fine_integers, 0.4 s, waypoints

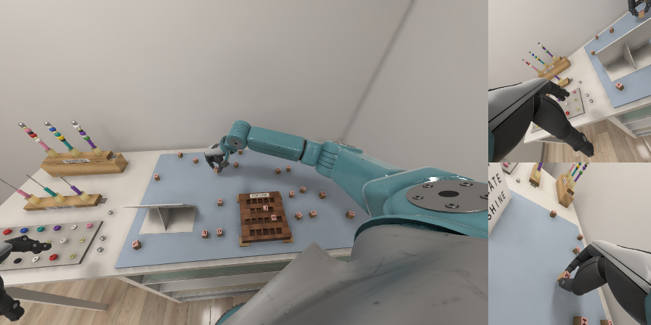R 568 -220 57, 1 -1 -100, 92 40 1, 4, tips 15 35 124, 15 62 125, 7 44 65. L 427 256 161, 0 0 -100, -98 20 0, 96, tips 15 12 123, 21 -106 124, 4 -106 125. Base. Head -35 45. Camera 126 -47 551, 58 -41 -71, -57 -82 0
56766,-22021,5674,17161,26203,1,355,1533,3460,12404,1535,6212,12480,679,4418,6521,42746,25600,16050,-19854,24343,64,9600,1514,1197,12310,2120,-10566,12424,412,-10620,12530,0,0,0,-6108,7850

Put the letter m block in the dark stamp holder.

51863,-22619,6480,8976,30139,17,0,1653,4938,11920,1739,4767,12004,679,4518,6321,42751,25606,16048,-19854,24337,73,9600,1515,1196,12310,2120,-10565,12424,412,-10618,12530,2,1,0,-6089,7848
